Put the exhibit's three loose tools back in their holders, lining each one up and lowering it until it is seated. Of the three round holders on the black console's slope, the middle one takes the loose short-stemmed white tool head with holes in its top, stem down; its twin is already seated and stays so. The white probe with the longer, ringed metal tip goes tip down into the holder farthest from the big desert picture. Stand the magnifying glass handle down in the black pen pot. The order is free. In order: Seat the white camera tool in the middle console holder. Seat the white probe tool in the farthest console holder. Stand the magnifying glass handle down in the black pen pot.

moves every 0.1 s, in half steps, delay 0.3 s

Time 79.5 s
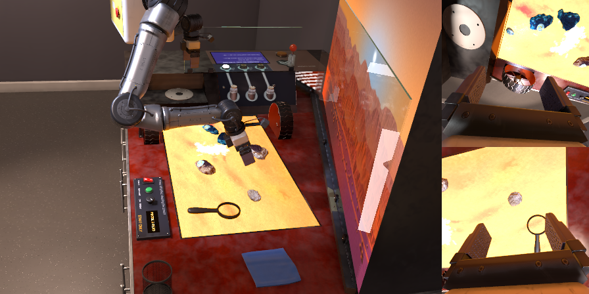C531 R536704579534593509521502402094e440655557 L478675729500600500536500407094e423658781

R469576460488504557500
R471576460489504555500
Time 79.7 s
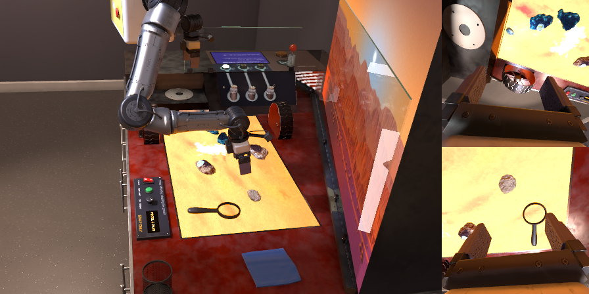C531 R533712575513599506518504402094e448655554 L478675729500600500536500407094e423658781

R473570462490504547500
R478562469491504537500
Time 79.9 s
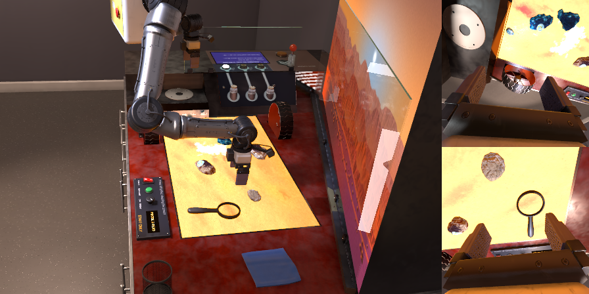C531 R530720571492600502515503401094e456656554 L478675729500600500536500407094e423658781

R483550480493502523500
R489536489497500510500
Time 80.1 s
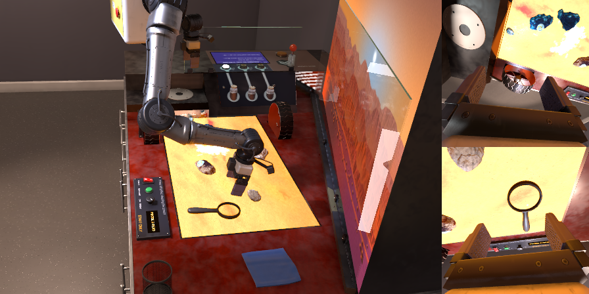C531 R526729566471596499513503401094e464657555 L478675729500600500536500407094e423658781

R493520495
R498506498
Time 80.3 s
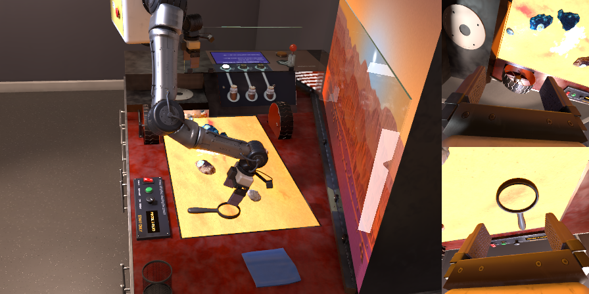C531 R524736563457590496511501401094e470659557 L478675729500600500536500407094e423658781

hold
hold
